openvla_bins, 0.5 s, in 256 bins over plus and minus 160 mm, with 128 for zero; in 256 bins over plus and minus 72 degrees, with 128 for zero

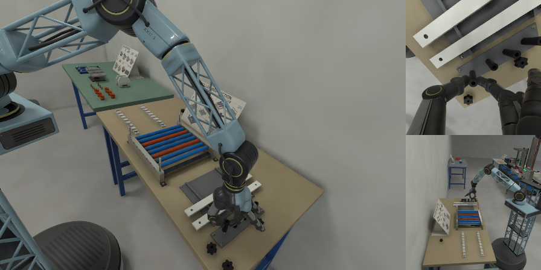R 82 296 660, -5 84 54, 99 -1 11, 12, tips 0 -19 175, 30 118 163, 0 16 178, -30 111 168. Base. Camera 1519, 10 -84 -53

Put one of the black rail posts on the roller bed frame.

79 49 137 128 128 128 0 128 128 128 128 118 135 128 128 128 128 120 132 128 128 128
